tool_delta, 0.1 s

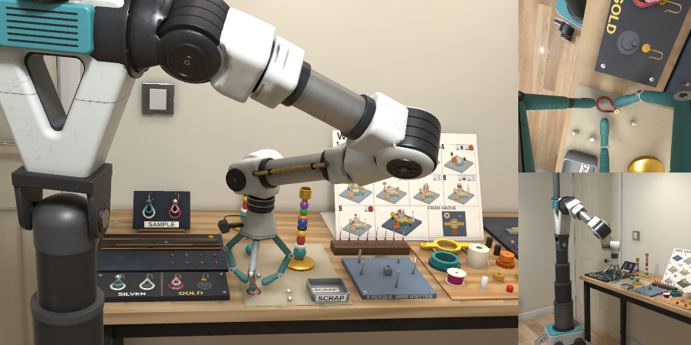R 36 723 1239, -1 100 -4, 12 4 99, 34, tips 0 -24 167, 20 12 167, -21 12 167. Base. Camera 720, 2 33 94, 100 -7 0

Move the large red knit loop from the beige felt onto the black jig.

R499501515500500500499t500500500i499500500m500500500 B500500500
